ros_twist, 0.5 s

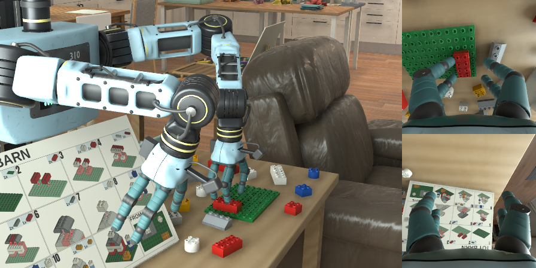R 530 -235 201, -39 -4 -92, 10 -99 0, 112, tips 19 -66 131, 19 66 131, -19 66 131, -19 -66 131. L 437 210 61, -1 1 -100, -1 -100 -1, 48, tips 19 32 131, 19 -32 131, -19 -32 131, -19 32 131. Base. Camera 1071 -958 626, -50 81 -30, 85 52 1

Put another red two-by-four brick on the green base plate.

right_twist: {linear: {x: 0.000, y: -0.001, z: 0.000}, angular: {x: 0.00, y: 0.00, z: 0.00}}
right_gripper: {position: 0.112}
right_thumb: {thumb_x: 0.000, thumb_y: 0.000, thumb_z: 0.000}
right_index: {index_x: 0.000, index_y: 0.000, index_z: 0.000}
right_middle: {middle_x: 0.000, middle_y: 0.000, middle_z: 0.000}
right_ring: {ring_x: 0.000, ring_y: 0.000, ring_z: 0.000}
left_twist: {linear: {x: 0.062, y: -0.115, z: 0.023}, angular: {x: -0.01, y: 0.00, z: -1.35}}
left_gripper: {position: 0.049}
left_thumb: {thumb_x: 0.000, thumb_y: 0.000, thumb_z: 0.000}
left_index: {index_x: 0.000, index_y: 0.000, index_z: 0.000}
left_middle: {middle_x: 0.000, middle_y: 0.000, middle_z: 0.000}
left_ring: {ring_x: 0.000, ring_y: 0.000, ring_z: 0.000}
cmd_vel: {linear: {x: 0.000, y: 0.000}, angular: {z: 0.000}}
